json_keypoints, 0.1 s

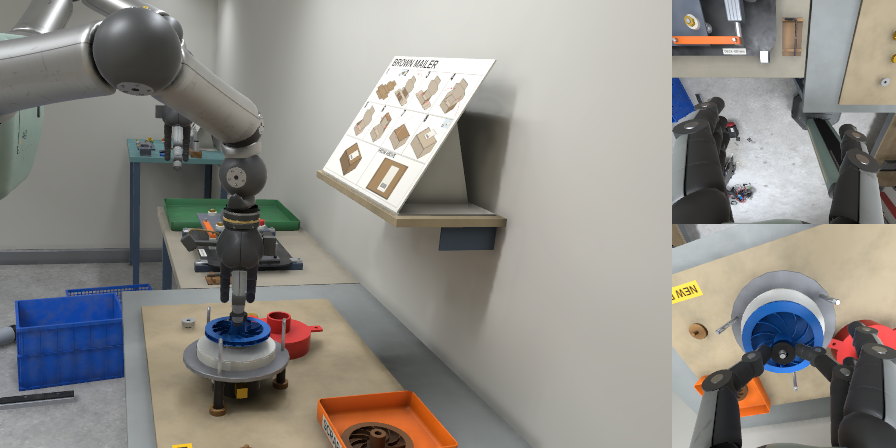R 493 -235 157, 0 -1 -100, 10 100 -1, 24, tips 0 -23 145, 23 78 145, 0 19 146, -23 80 145. L 398 392 312, 0 0 -100, 0 -100 0, 126, tips 0 76 145, 23 -74 147, 0 -74 147, -23 -74 147. Base. Camera 372 -1280 572, 25 94 -23, 97 -24 8
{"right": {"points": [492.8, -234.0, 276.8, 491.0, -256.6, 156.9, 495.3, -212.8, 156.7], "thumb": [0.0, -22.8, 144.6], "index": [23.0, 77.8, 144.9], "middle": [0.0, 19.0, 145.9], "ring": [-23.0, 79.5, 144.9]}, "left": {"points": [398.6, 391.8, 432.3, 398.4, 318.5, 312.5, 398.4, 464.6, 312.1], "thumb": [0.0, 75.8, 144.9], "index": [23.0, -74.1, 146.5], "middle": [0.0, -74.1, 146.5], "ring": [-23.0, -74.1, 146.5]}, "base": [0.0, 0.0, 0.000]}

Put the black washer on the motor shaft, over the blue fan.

{"right": {"points": [492.9, -233.8, 272.5, 491.8, -249.0, 152.5, 494.7, -219.8, 152.4], "thumb": [0.0, -13.5, 141.6], "index": [23.0, 77.9, 144.8], "middle": [0.0, 6.4, 141.4], "ring": [-23.0, 79.4, 145.0]}, "left": {"points": [398.6, 391.7, 432.3, 398.6, 318.4, 312.4, 398.5, 464.5, 312.1]}, "base": [0.0, 0.1, 0.000]}
